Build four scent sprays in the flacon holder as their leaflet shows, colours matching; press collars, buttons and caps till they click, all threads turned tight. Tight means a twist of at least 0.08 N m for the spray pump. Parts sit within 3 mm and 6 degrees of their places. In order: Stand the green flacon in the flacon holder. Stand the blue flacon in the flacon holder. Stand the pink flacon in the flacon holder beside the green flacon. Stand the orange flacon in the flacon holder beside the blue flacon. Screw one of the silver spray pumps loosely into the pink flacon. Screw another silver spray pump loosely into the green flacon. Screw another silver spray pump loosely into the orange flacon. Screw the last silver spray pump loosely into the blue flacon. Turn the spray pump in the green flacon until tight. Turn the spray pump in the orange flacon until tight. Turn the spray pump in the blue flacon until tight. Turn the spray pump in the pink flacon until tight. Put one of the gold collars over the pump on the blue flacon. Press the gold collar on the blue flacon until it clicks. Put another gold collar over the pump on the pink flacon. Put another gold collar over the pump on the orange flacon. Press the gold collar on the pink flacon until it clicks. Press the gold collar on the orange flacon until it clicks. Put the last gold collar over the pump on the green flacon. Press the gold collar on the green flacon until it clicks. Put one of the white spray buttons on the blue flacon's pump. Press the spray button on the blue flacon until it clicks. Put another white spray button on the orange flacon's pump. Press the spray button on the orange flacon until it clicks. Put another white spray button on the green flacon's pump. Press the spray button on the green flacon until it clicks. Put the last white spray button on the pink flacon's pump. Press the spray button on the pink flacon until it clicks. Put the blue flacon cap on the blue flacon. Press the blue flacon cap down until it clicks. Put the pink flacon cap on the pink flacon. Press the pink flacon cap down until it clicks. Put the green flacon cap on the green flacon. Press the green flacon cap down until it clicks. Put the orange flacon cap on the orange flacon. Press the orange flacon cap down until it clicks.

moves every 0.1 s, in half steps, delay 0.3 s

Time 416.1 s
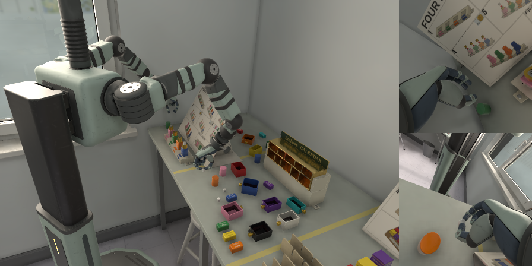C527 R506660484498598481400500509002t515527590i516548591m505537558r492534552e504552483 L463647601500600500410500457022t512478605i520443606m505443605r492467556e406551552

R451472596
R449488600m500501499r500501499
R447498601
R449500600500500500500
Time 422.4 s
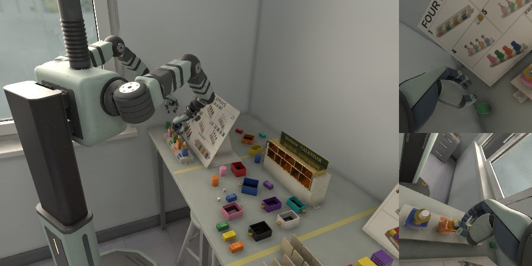C527 R479652541500600500400500508000t514532590i516543591m505537562r492534555e490558496 L463647601500600500410500457022t512478605i520443606m505443605r492467556e406551552

R498508497t500502498i500497498m500500498r500500498
R498512497t501503498i501495498m500500497
R501514497r500500497
R501516497m500500497
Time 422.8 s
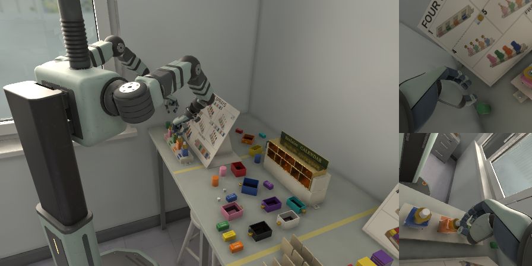C527 R478654541500600500400500508000t514534590i516543591m505537562r492534555e490560496 L463646601500600500410500457022t512478604i520443606m505443605r492467556e406551552

R500516496500500500500r500500498
R501518494m500500497r500500498
R501520494r500500498
Rm500500497r500501498
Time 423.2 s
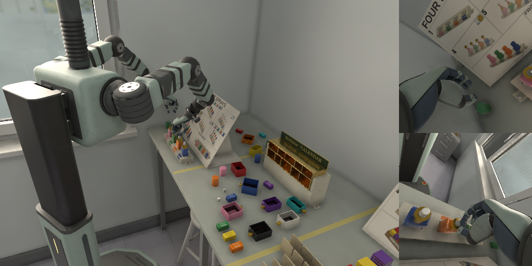C527 R478655542500600500400500508000t515533589i517542590m505537558r492534552e490561496 L462646601500600500410500457022t512478604i520443606m505443605r492467556e407551552

hold
hold
R501508494t500503500i499498500
R501496494t500497501i499504501m500500503r500500502
R500490496t500491502i499512502m500500505r500499505
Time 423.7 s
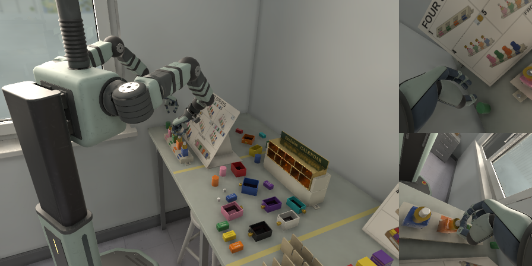C527 R478655542500600501400500508000t515533589i517542590m506537554r492535549e490561496 L462646601500600500410500457022t512478605i520443606m505443605r492467556e407552552

R498486497t500489501i498514501m500500505
R497482495m500500505r500499504
R497482495r500500502
hold
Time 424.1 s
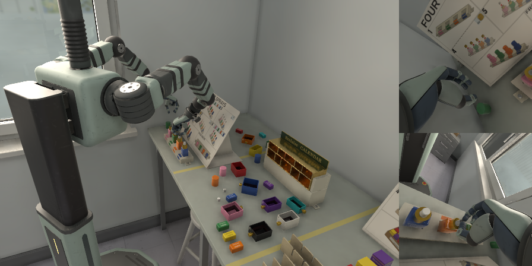C527 R479653542500600500400500508006t515526591i516552591m506537559r492534553e490559496 L463647602500600500410500457022t512478604i520443606m505443605r492467556e406551552

hold
hold
hold
hold
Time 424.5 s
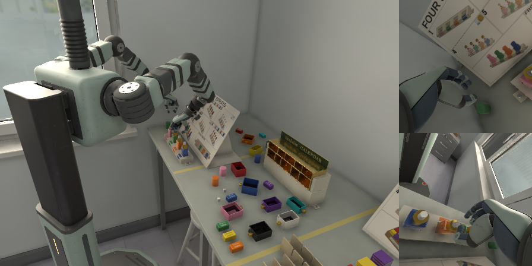C527 R478651541500600500400500508012t514522590i514556591m506537562r492534555e490557496 L463646601500600500410500457022t512478605i520443606m505443605r492467556e406551552

hold
R506484487500508500500
R515474472500518500500
R535478446500540500500
R550492422500560500500
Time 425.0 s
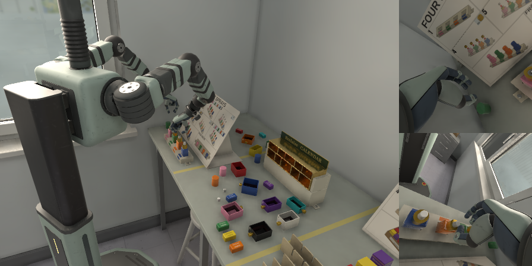C527 R479651541500600500400500509012t514522590i514556591m506537562r492534555e490556495 L463647601500600500410500457022t512478605i520443606m505443605r492467556e406551552

R561498405500570500500
R564500402499574498500
R562500403499574498500
R560500404500572500500
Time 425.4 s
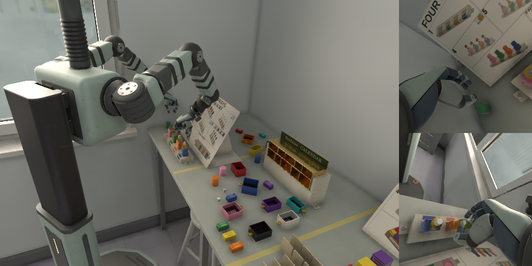C527 R487648529500600500409500541012t514522590i514556591m506537562r492534555e495543487 L463647602500600500410500457022t512478604i520443606m505443605r492467556e406551552

R560500404500572500500
R560500407499572498500
R560500407499572498500
R559500405500572500500
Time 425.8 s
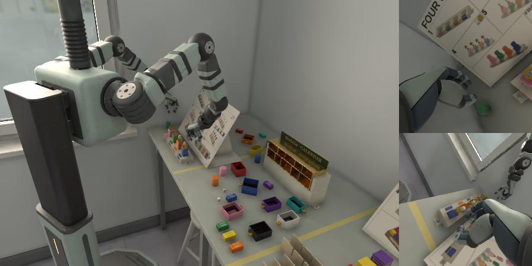C527 R500648509499600500442500582012t514522590i514556591m506537562r492534555e505536473 L463647601500600500410500457022t512478604i520443606m505443605r492467556e406551552

R559500405500574500500
R561500405499574498500
R560500407499574498500
R556504409499570498500
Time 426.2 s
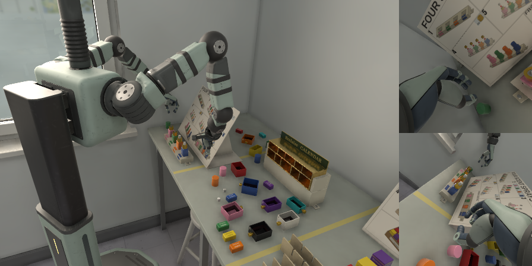C527 R513648489499600500492500600012t514522590i514556591m506537562r492534555e513535457 L463647601500600500410500457022t512478605i520443606m505443605r492467556e406551552

R547520424499558498500
R535540443499544498500
R519556467499526498500
R506564487
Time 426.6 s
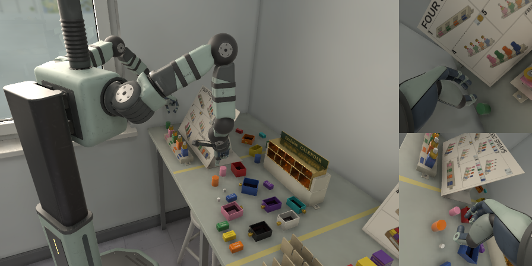C527 R526650470499600500543500590012t514522590i514556591m506537562r492534555e518536444 L463646601500600500410500457022t512478604i520443606m505443605r492467556e406551552

R499560498
R496550500
R496528500
hold
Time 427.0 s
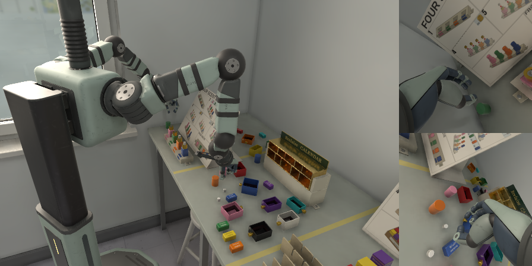C527 R530662464500600499557501582012t514522590i514556591m506537562r492534555e523549441 L463647601500600500410500457022t512478605i520443606m505443605r492467556e406552552

R497498499
hold
hold
hold
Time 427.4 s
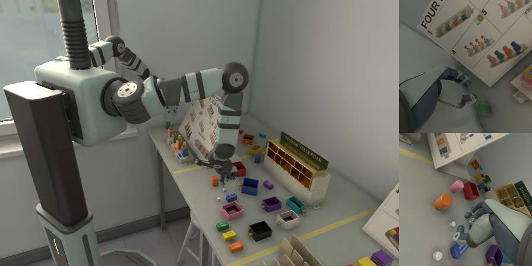C527 R530667464500600499557500582012t514522590i514556591m506537562r492534555e525553441 L463647601500600500410500457022t512478604i520443606m505443605r492467556e406551552

hold
hold
R497498502
hold
R496498500
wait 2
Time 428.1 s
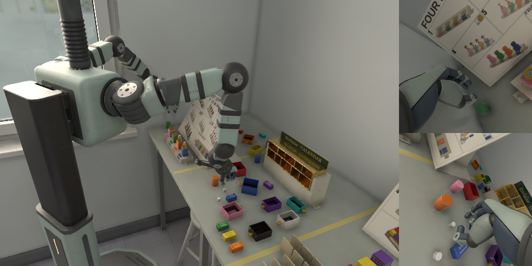C527 R530667465500600499557500582012t514522590i514556591m506537562r492534555e525553441 L463647601500600500410500457022t512478605i520443606m505443605r492467556e406551552

R497518499
R499538498
R499546498
R497540499
R496524500
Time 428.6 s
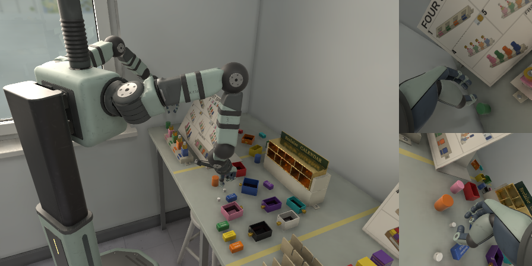C527 R529670465500600499557500582012t514522590i514556591m506537562r492534555e526557441 L463647601500600500410500457022t512478605i520443606m505443605r492467556e406551552

hold
hold
hold
Rt500502500i500499500
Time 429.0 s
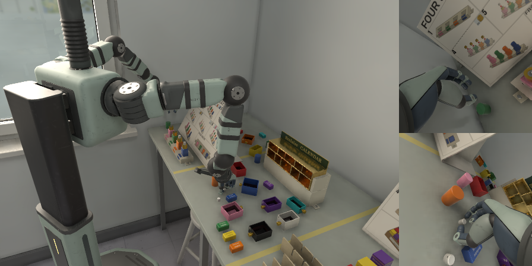C527 R530677465500600499557500582012t514522590i514556591m506537562r492534555e526563441 L463647601500600500409500457022t512478605i520443606m505443605r492467556e406551552

R499500498t500505500i500495500
hold
Ri500495500
Rt500502500i500495500
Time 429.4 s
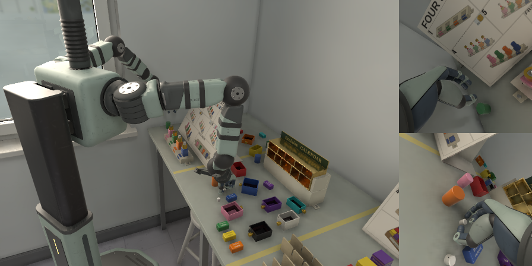C527 R529677465500600499557500582011t514523590i514556591m506537562r492534555e526563441 L463647601500600500410500457022t512478605i520443606m505443605r492467556e406551552

Ri500495500
Rt500502500i501495500
R497496499t500500499i500499499
R497480499t501502498i501498498m500500498r500500498
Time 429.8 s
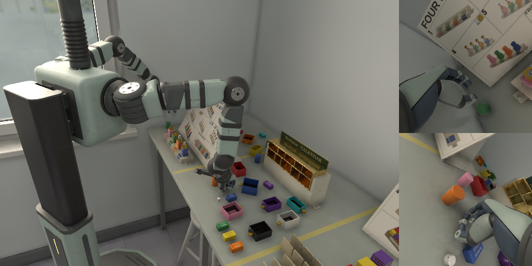C527 R530677465500600499557500582004t514527591i515550592m506537562r492534555e526563441 L463647601500600500410500457022t512478604i520443606m505443605r492467556e406551552

R497458499m500500497
R497432499t501505498i501496498r500500497
R497414499t500504499i500496499m500500497
R497402499r500500498
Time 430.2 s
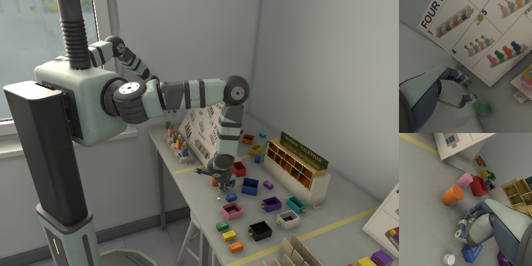C527 R530675465500600499557500582003t515527590i516548591m506537561r492534554e526559441 L463647601500600500410500457022t512478605i520443606m505443605r492467556e406551552

R497396499m500500497r500500498
R499396498r500500498
R499396498m500500498r500500498
R499394498
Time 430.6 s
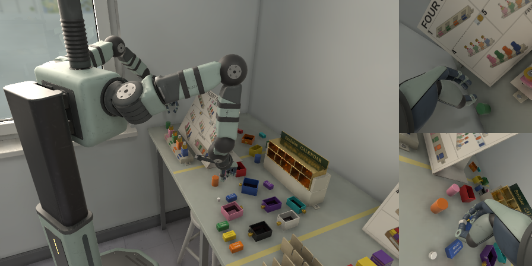C527 R529656465500600500557500582002t515528590i515548592m506537557r492534552e520539442 L463647601500600500410500457022t512478604i520443606m505443605r492467556e406551552

R497396499
R497400499i501496498m500501499r500501499
R497408499
R497428499e434456519
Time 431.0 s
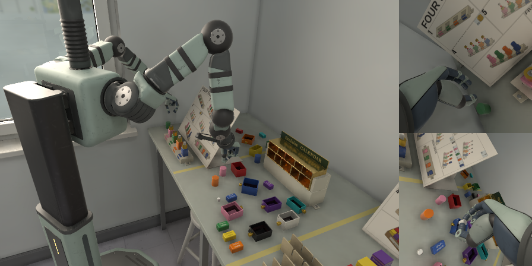C527 R530637465500600500557500582002t515528590i515548592m506537555r492534550e509523444 L463647601500600500410500457022t512478604i520443606m505443605r492467556e406551552

R497448499e455478530
R500472500e478492525
Re493500511
hold
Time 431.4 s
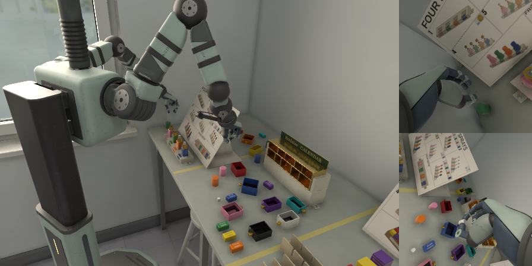C527 R529617464500600499557500582003t515528590i516548592m506538554r492535549e490508447 L463646601500600500410500457022t512478605i520443606m505443605r492467556e407551552

R496500498502500499500
R496498498
hold
hold
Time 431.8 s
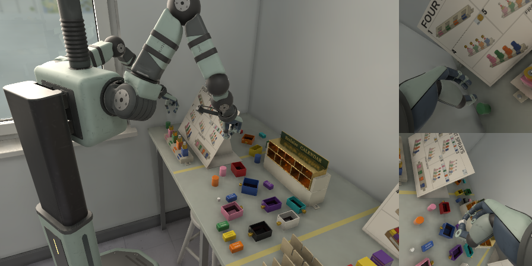C527 R530615465500600499557501582003t515528590i516548592m506538554r492535549e489507448 L463647601500600500410500457022t512478605i520443606m505443605r492467556e407551552

R497500502
R497504507500498500500
R500510514500496500500e512508504
R500516523500492500500e519512500
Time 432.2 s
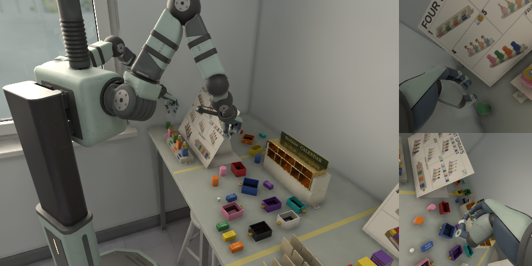C527 R530615465500600500557500582003t515528590i516548592m506538554r492535549e489508448 L463647601500600500410500457022t512478605i520443606m505443605r492467556e407551552

R499522533500490500500e522514501
R496526543500488500500e524518504
R495528553500486500500e527520509
R493530565500486500500e527522514
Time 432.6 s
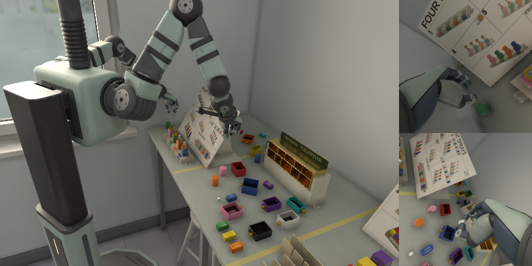C527 R530618469500600500553500585003t515528590i516548592m506538554r492535549e492509448 L463647601500600500410500457022t512478604i520443606m505443605r492467556e407552552

R490530575500486500500e527526521
R482530584500486500500e522526528
R474530591502486499500e518528536
R467528598502488499500e513530544
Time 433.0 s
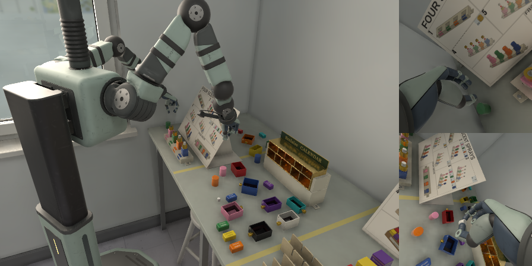C527 R529624481500600500545500589003t515528590i516548592m506538554r492535549e497514450 L463647601500600500410500457022t512478604i520443606m505443605r492467556e407551552

R457524605500488500500e507528550
R447520608500490500500e500526554
R436518610502492499500e493528556
R427512606502492499500e486526558
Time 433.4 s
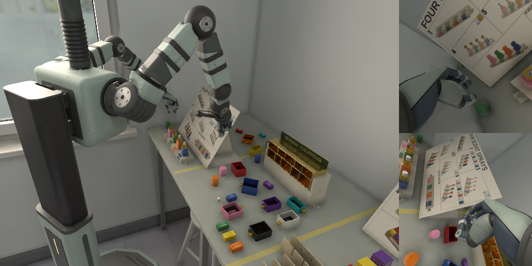C527 R524631501500600500536500593003t515528590i516548592m506538554r492535549e500519458 L463647601500600500410500457022t512478605i520443606m505443605r492467556e407551552

R419506604e481524557
R413500599500496500500e476522557
R410496591e473522552
R410492582e471520548
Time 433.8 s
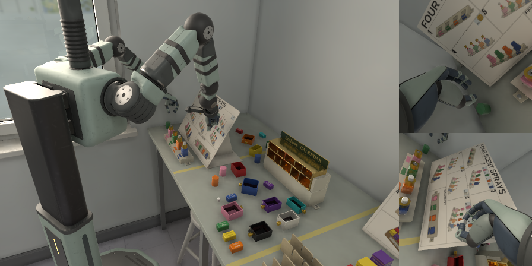C527 R511634524500600500530500595003t515528590i516548592m506538554r492535549e497524470 L463647601500600500410500457022t512478604i520443606m505443605r492467556e407551552

R414488570e471520544
R419484559502502499500e470518540
R424482552502504499500e471516537
R432482542500504500500t501503499r500501499e474516530
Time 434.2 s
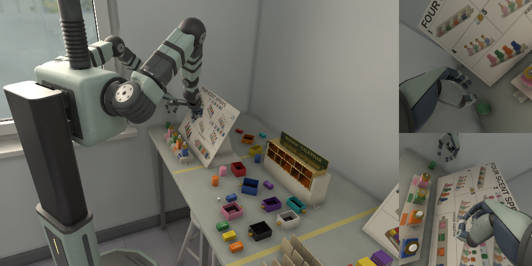C527 R495634541500600499530501596003t515528590i516548592m506538554r492535549e493527478 L463647601500600500410500457022t512478605i520443606m505443605r492467556e407551552

R444482535500504500500e478514525
R456486525e482512520
R467488516503502501500e488508515
R479492508501502502500e492508510
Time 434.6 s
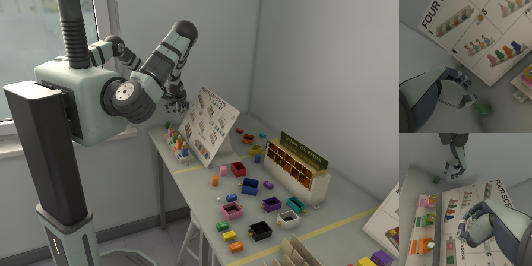C527 R478630553500600500532500595003t515527590i516548592m506538554r492535548e485530486 L463647602500600500410500457022t512478605i520443606m505443605r492467556e407551552

Re498506504
R499498498500500500500
hold
hold
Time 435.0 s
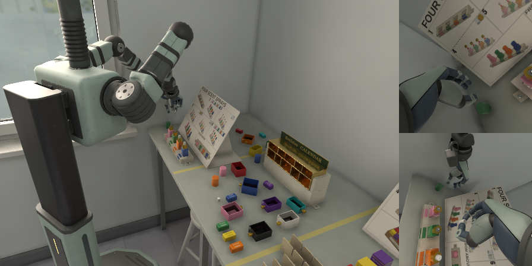C527 R472628557500600500534500594003t515527590i516548592m506538554r492536548e483531488 L463647602500600500410500457022t512478605i520443606m505443605r492467556e407551552

hold
hold
R500498496
R501498494
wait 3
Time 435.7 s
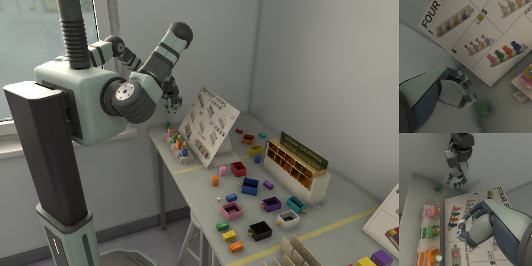C527 R472628557500600500534500594003t515527590i516548592m506538554r492536548e483531487 L463647602500600500410500457022t512478604i520443606m505443605r492467556e406551552

R499514498
R499534498
R500556496
R500570496
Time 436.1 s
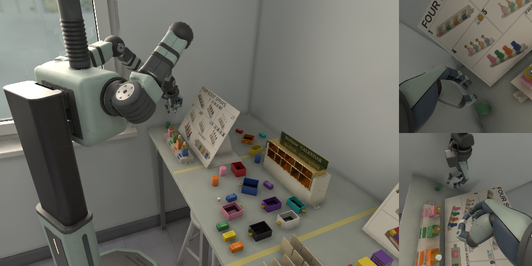C527 R472629557500600500534500594003t515527590i516548592m506538554r492536548e483531488 L463647601500600500410500457022t512478604i520443606m505443605r492467556e406551552

R498578497
R499576498
R498562497
R500544496
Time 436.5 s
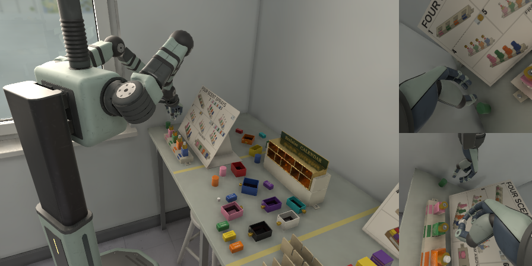C527 R472643556500600500534500594003t515527590i516548592m506538554r492536548e483541493 L463647602500600500410500457022t512478604i520443606m505443605r492467556e406551552

R499522498
hold
hold
hold
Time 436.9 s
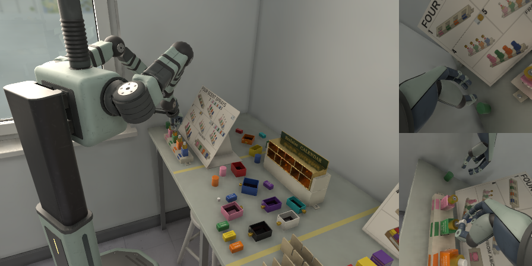C527 R472653556500600500534500594003t515527590i516548592m506538554r492536548e483549497 L463647602500600500410500457022t512478605i520443606m505443605r492467556e406551552

hold
R502504499
R504510500
R503514501
R500512500
R499508498
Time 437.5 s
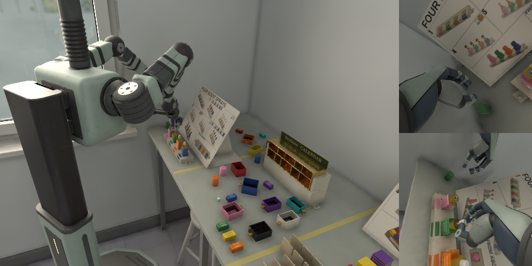C527 R472654557500600500534500594003t515527590i516548592m506538554r492536548e483550497 L463647602500600500410500457022t512478605i520443606m505443605r492467556e406551552

hold
hold
hold
hold
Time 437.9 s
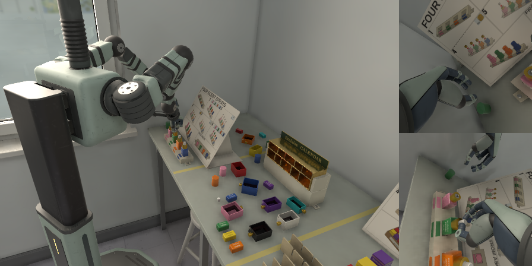C527 R473656557500600500534500594003t515527590i516548592m506538554r492536548e483551497 L463647602500600500410500457022t512478605i520443606m505443605r492467556e406551552

Rt500502500i500498499
R500498496t500501500i500500501
Rt500499500i500501500
R500498496
R499500494t500498500i500501500
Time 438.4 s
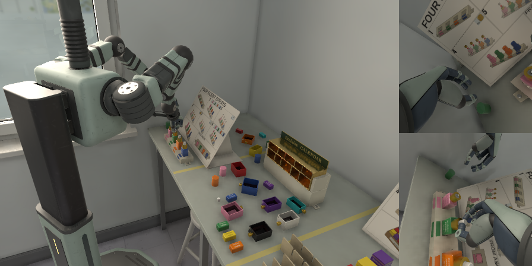C527 R473656557500600500534500594003t515527590i516548591m506538554r492536548e483551497 L463647602500600500410500457022t512478604i520443606m505443605r492467556e406551552

R499496494i500501500
R499488494t500495500i500505500
R498478497t500497500
R499474498t500499500
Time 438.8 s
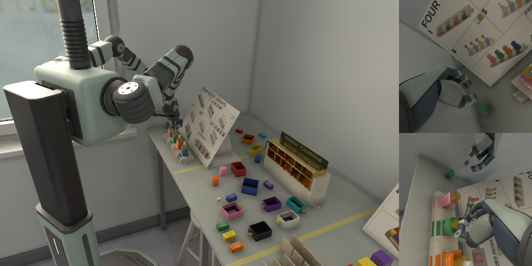C527 R473656556500600500534500594006t515525590i516549592m506538554r492536548e483551497 L463647602500600500410500457022t512478605i520443606m505443605r492467556e406551552

R499478498t500501500i499502500m500499504r500499504
R501488497m500499506r500498505
Ri499501500m500499506r500498505
Rr500499504
